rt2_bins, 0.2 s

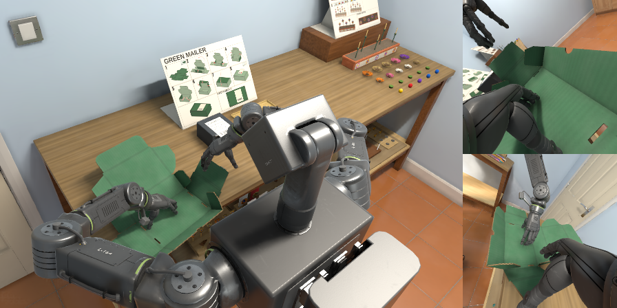R 465 -155 958, -7 0 -100, 52 85 -3, 81, tips 13 -11 103, 18 89 104, 4 89 106, -11 90 102, -24 88 86. L 495 51 813, 1 -1 -100, -6 100 -1, 81, tips 13 10 103, 18 -89 104, 3 -91 105, -11 -90 102, -24 -88 86. Base. Camera -186 364 1770, 56 -48 -67, -62 -79 5

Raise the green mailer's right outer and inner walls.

0 162 120 124 132 123 146 0 128 128 128 128 128 128 128 128 128 128 128 128 128 128 128 128 128 128 128 128 128 0 128 128 128 128 128 128 128 129 129 128 128 128 128 128 128 128 128 128
